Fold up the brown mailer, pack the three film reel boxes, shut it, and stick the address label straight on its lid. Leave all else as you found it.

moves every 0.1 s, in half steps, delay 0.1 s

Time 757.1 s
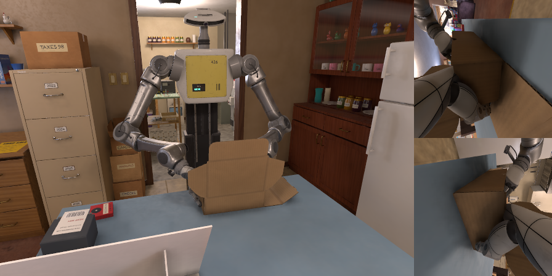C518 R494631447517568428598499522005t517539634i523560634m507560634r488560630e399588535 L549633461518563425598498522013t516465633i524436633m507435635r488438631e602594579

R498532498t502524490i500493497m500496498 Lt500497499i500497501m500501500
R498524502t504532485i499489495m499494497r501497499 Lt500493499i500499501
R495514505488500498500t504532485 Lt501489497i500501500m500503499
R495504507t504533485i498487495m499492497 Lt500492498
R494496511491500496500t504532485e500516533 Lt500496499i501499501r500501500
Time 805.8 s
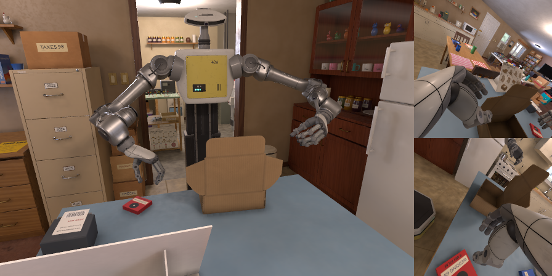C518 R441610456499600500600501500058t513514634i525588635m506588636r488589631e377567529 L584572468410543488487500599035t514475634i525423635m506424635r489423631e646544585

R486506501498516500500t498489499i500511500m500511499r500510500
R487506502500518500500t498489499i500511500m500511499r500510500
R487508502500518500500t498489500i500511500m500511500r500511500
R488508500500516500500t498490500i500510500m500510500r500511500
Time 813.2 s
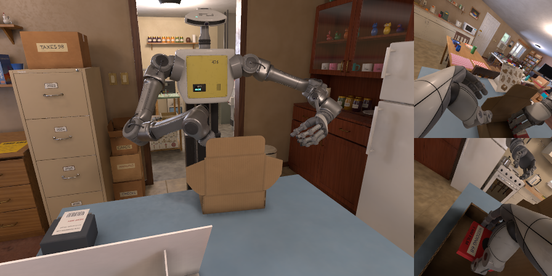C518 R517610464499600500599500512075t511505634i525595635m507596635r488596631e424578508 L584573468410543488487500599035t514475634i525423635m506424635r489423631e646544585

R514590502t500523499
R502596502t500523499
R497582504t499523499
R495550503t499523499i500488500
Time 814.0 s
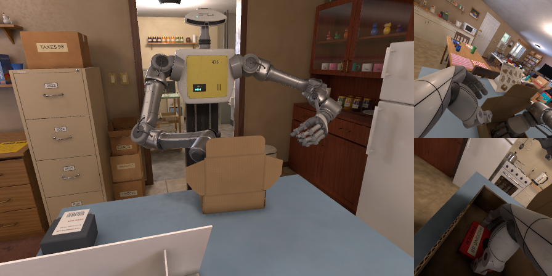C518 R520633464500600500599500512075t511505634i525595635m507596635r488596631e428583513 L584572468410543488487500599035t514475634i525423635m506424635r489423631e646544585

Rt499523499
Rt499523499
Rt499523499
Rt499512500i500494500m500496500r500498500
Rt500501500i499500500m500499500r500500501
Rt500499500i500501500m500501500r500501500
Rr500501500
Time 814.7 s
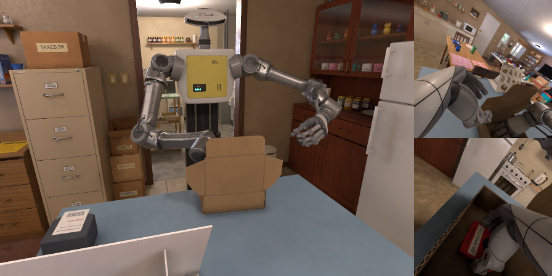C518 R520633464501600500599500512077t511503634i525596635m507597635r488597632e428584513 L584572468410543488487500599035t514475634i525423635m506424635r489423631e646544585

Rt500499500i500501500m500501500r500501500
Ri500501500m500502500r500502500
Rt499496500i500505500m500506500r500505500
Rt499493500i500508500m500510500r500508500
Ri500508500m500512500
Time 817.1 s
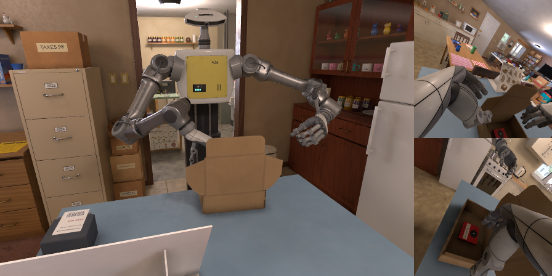C518 R488596463501600499599499485093t510497634i525605636m506606635r488606632e402577516 L584572468410543488487500599035t514475634i525423635m506424635r489423631e646544585

R387470496502530502500
R385470496502528500500e431486544
R385472494502530500500
R392470480502530502500
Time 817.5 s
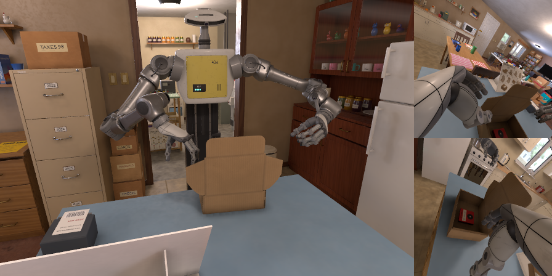C518 R468590462501600500594499466093t510497634i525605636m506606635r488606632e387574526 L584572468410543488487500599035t514475634i525423635m506424635r489423631e646544585

R404468460500532502500
R431468433500532500500
R464472408500530500500
R487474392500526502500
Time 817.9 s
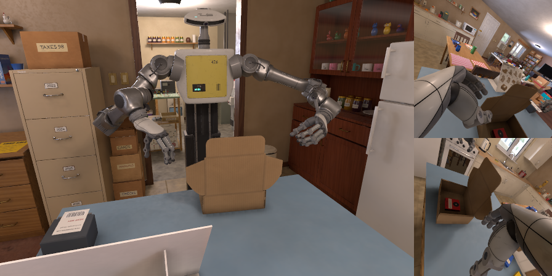C518 R453584449501600500584499446093t510497634i525605636m506606635r488606632e382569524 L584572468410543488487500599035t514475634i525423635m506424635r489423631e646544585

R498476388500526502500e550478428
R500476388498524502500e556478429
R501476391498524502500
R501474391498524502500
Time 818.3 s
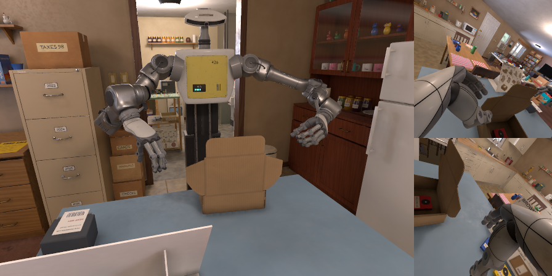C518 R453580425500600501573501432093t510497634i525605636m506606635r488606632e392563509 L584572468410543488487500599035t514475634i525423635m506424635r489423631e646544585

R501474391496524501500
R502476389496524501500
R502476389496524499500
R502476389496526501500
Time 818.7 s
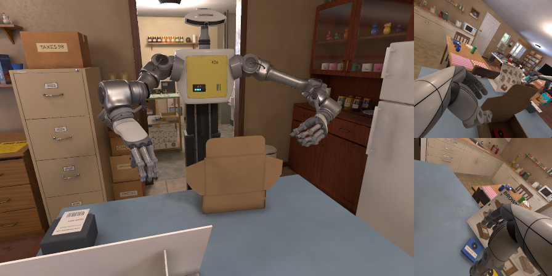C518 R453575401501600501560501420093t510497634i525605636m506606635r488606632e405554496 L584572468410543488487500599035t514475634i525423635m506424635r489423631e646544585

R501476391496526501500
R503480415496518501500
R501486460496510501500
R499494492
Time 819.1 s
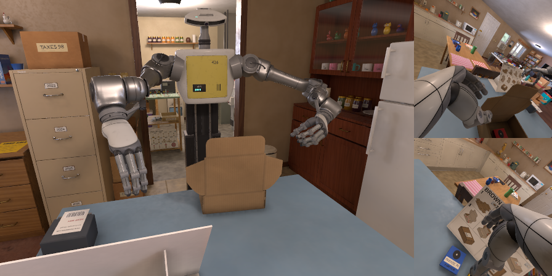C518 R453571383501600501549501413093t510497634i525605636m506606635r488606632e417543486 L584573468410543488487500599035t514475634i525423635m506424635r489423631e646544585

hold
hold
R500502502 L498502502
R500510502e509506496 L498510500e497516493
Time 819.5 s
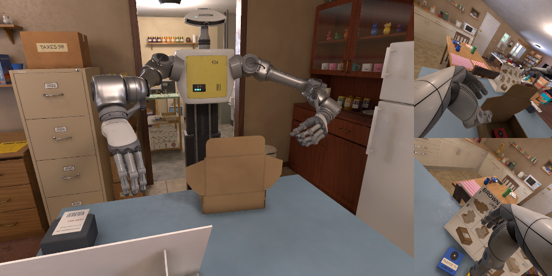C518 R453571383500600500549500413093t510497634i525605636m506606635r488606632e417543486 L584572468410543488487500599035t514475634i525423635m506424635r489423631e646544585

R500522502e507518495 L500520502e497526493
R499534504e507530497 L498532502e499538494
R497542504e507538497 L498542502e497546493
R497548504e509542497 L498548502e495552493
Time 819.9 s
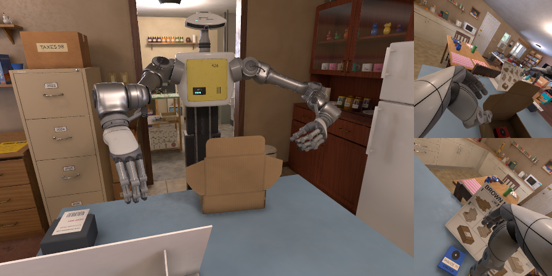C518 R453580384500600500549500413093t510497634i525605636m506606635r488606632e417550487 L584581468410543488487500599035t514475634i525423635m506424635r489423631e646550585

R498546502e509538497 L500544502e497548495
R500538502e507534495 L500536502e499542496
R499534504e507534495 L497536504e499542494
R499538504e507536495 L497538504e499544494
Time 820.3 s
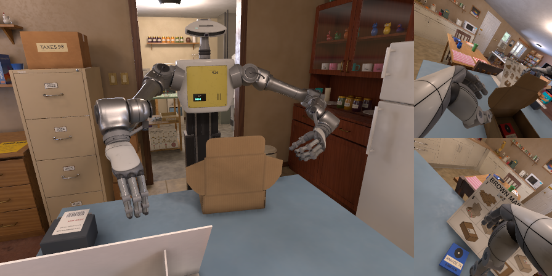C518 R453588383500600500549500413093t510497634i525605636m506606635r488606632e417559487 L584589468410543488487500599035t514475634i525423635m506424635r489423631e645559585

R497542504e507538495 L498540502e497546493
R498540502e507536495 L498538502e497544493
R498536502e507534495 L498536502e499542494
R499536504e507536495 L500536502e499544494
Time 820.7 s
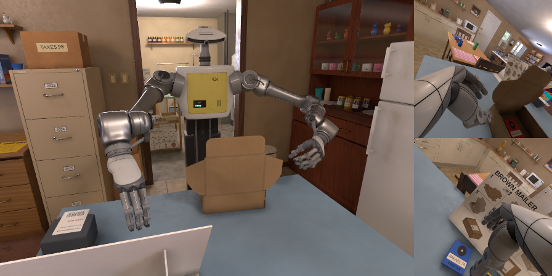C518 R453597383500600500549500413093t510497634i525605636m506606635r488606632e417567487 L584598468410543488487500599035t514475634i525423635m506424635r489423631e645568585

R499538504e507538497 L500538502e497546493
R497536504e507536495 L498536502e499544494
R498538502e507536495 L498538502e499544494
R498540502e507536495 L498540502e499544496
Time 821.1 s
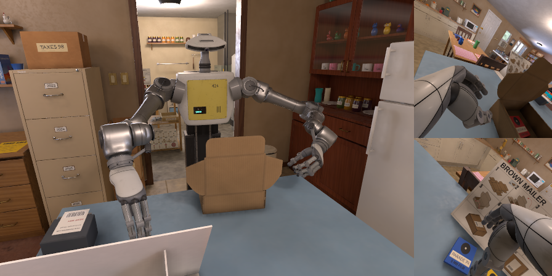C518 R453606383500600500549500413093t510497634i525605636m506606635r488606632e417576487 L584607468410543488487500599035t514475634i525423635m506424635r489423631e645577585

R500540502e507536497 L497540504e499544496
R499538504e507536497 L498538502e499544496
R497536504e507536497 L500536502e499544496
R498530502e507532495 L500530502e499538494
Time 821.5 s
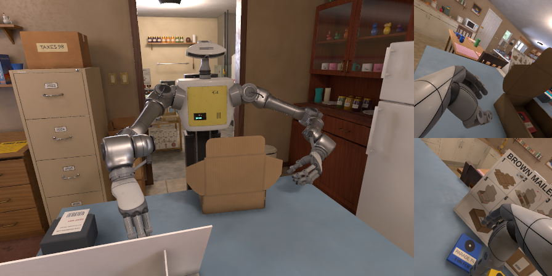C518 R453614384500600500549500413093t510497634i525605636m506606635r488606632e417585487 L584615468410543488487500599035t514475634i525423635m506424635r489423631e645585585

R500520502e507524493 L498518502e503530494
L498506502
hold
hold
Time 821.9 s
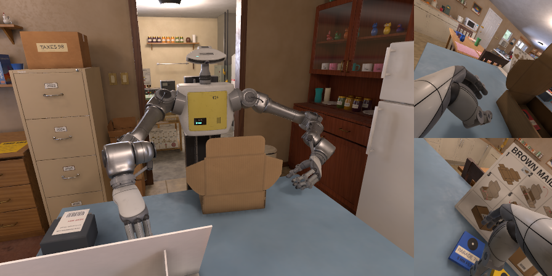C518 R453616383500600500549500413093t510497634i525605636m506606635r488606632e417588486 L584617468410543488487500599035t514475634i525423635m506424635r489423631e646589585

hold
hold
R499524504
R499546506
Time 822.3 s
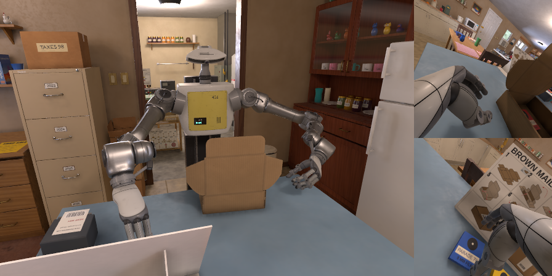C518 R453618384500600500549500413093t510497634i525605636m506606635r488606632e417589487 L584617468410543488487500599035t514475634i525423635m506424635r489423631e646589585

R499558506
R499558506500498500500
R501558504
R499552504500500500500
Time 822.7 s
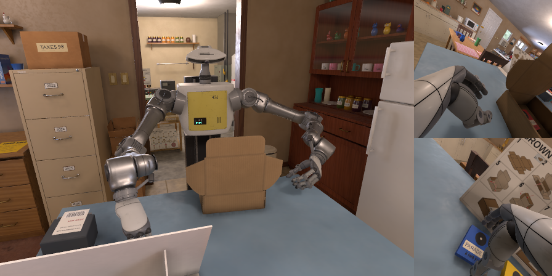C518 R454632384500600500550500413093t510497634i525605636m506606635r488606632e418594489 L584617468410543488487500599035t514475634i525423635m506424635r489423631e646589585

R497532504
hold
hold
hold
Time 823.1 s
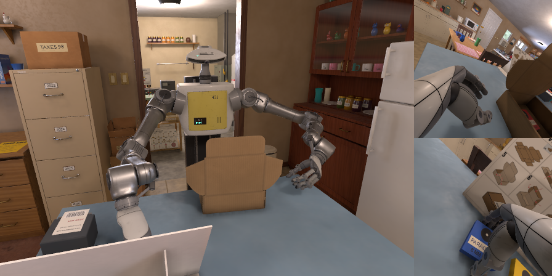C518 R453634384500600499549499413092t510497634i525605636m506606635r488606632e418596490 L584617468410543488487500599035t514475634i525423635m506424635r489423631e646589585

Rt500501500i500499500m500498500r500499500
R500502502t501505500i500496500m500495500r500496500
R500504502i500496500m500494500
Rt501504500i500496500r500496500
Rt501505500i500496500m500494501r500496500
Rt501505500i500496500m500494501r500496500
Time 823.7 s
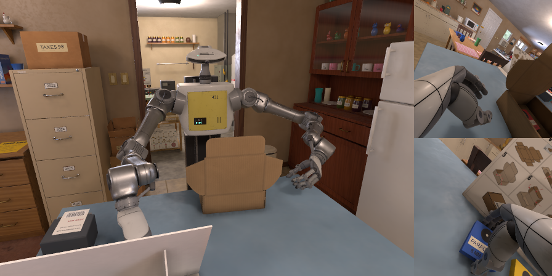C518 R454634384500600499549499413082t511503634i525599636m506603635r488600632e418596489 L584617468410543488487500599035t514475634i525423635m506424635r489423631e646589585

Rt501505500i500496500r500496500
Rt500501500i500501500r500496500
Ri500501500m500495500r500496500
Rr500501500
Rm500495500r500501500
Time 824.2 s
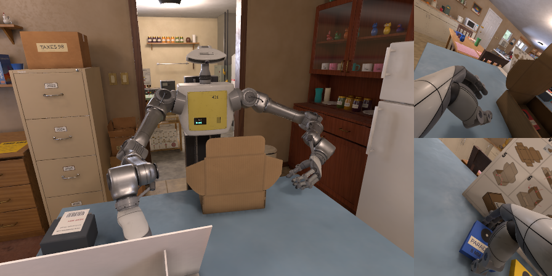C518 R454634384500600499549499413079t511504634i525599636m506599635r488598632e418596489 L584617468410543488487500599035t514475634i525423635m506424635r489423631e646589585

Rm500495500
Rm500495501
Rm500495501
Rt500506500i500498500m500499500
Rt501514500i499493500m500497500r500499500
Rt501521500i499489501m500494500r500498500
Rt501522499m500492500r500497500
R497504504t501522499i499488500m500491500
Rt501521499
Rt501521499r500497500
Rt501521499
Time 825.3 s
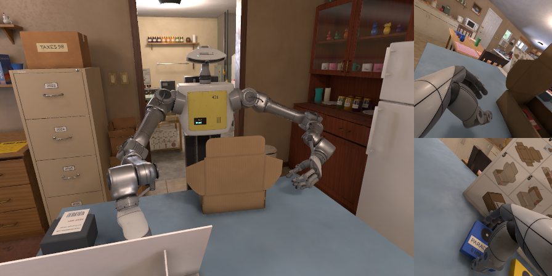C518 R454634384500600499549499413075t511507634i525598635m506598635r488598631e418596489 L584617468410543488487500599035t514475634i525423635m506424635r489423631e646589585

R497500504t501522499
R495484507t500522499r500497500
R494464511t500521499
R494448511t500522498i500488500
R494448511t500522498r500497500
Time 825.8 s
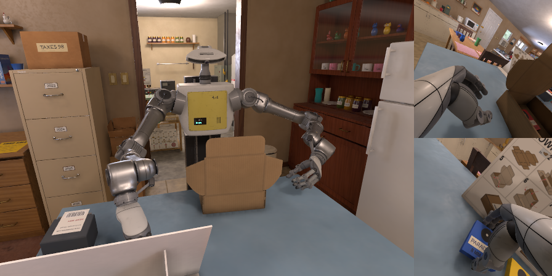C518 R453629385500600500549500413075t511506634i525597635m506598635r488598631e416595490 L584617468410543488487500599035t514475634i525423635m506424635r489423631e646589585

R495466507t500522498
Rt500522499
Rt500522499
Rt500522499
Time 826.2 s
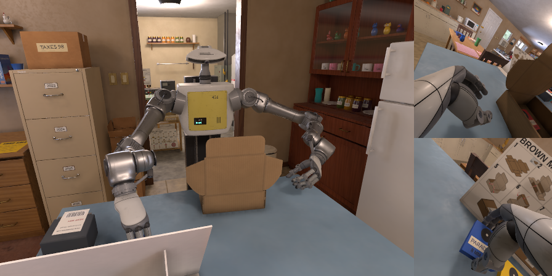C518 R452625386500600500549500413075t511506634i525597635m506597635r488598631e415594489 L584617468410543488487500599035t514475634i525423635m506424635r489423631e646589585

R498494510500498500500t500522498i499489500
R496482542500488500500t500522498
R494468576500476500500t500522498
R493460596500470500500t500522499
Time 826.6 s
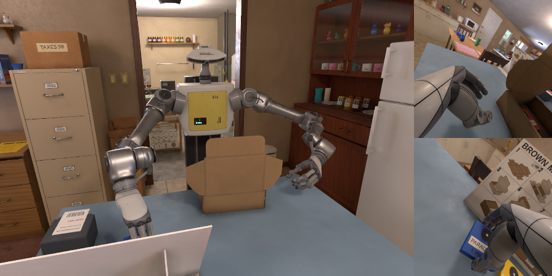C518 R452620396499600499559500419075t511506634i525597635m506597635r488598631e409597493 L584617468410543489487500599035t514475634i525423635m506424635r489423631e646589585

R492460598502470500500t500522499
R494460599502470498500t500522499
R497462597504468499500t500522498r501496500
R498464599504468499500t500522498
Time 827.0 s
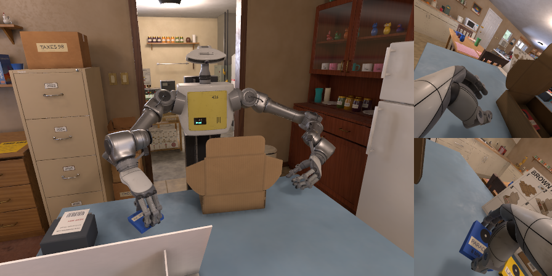C518 R451613414499600499573500432075t511507634i525597635m506598635r489595631e396600501 L584617468410543488487500599035t514475634i525423635m506424635r489423631e646589585

R502468600502468498500t500522498r500497500
R508476603502468498500t499521498r500497500
R512480604504468499500t499521499
R516482602504468501500t499521499r500498500
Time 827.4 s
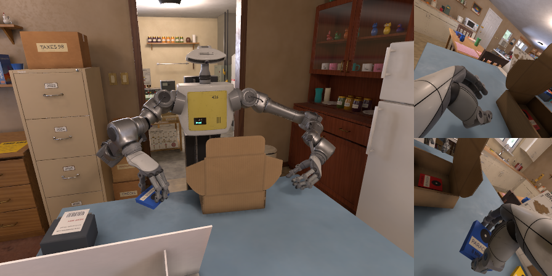C518 R453607438500600499588500453075t511507634i525597635m506598635r489593631e388602508 L584617468410543488487500599035t514475634i525423635m506424635r489423631e646589585

R520484601504466501500t499522499
R531486597504466499500t499522499
R545488587502468498500t499522498
R570490565502470498500t499522498
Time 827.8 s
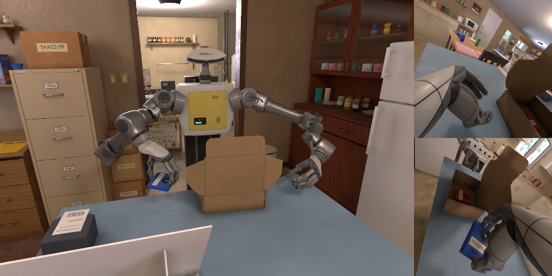C518 R460605455500600499596500472075t511507634i525597635m506598635r489593631e384603512 L584617468410543488487500599035t514475634i525423635m506424635r489423631e646589585

R590494545502474500500t499522498
R599496526502478500500t499522499e570506452
R603496515502480498500t499522499
R602498510502480498500t499522499
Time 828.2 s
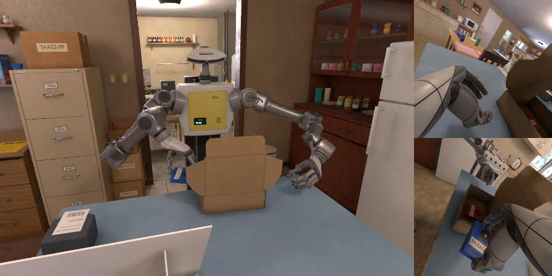C518 R480605461499600500599501489075t511507634i525597635m506598635r489593631e397604503 L584618468410543489487500599035t514475634i525423635m506424635r489423631e646589585

R602498510500482498500t499522498
R601498512498482498500t499522498
R602498510498482498500t499522498
R600504510500482498500t499522499e587498471
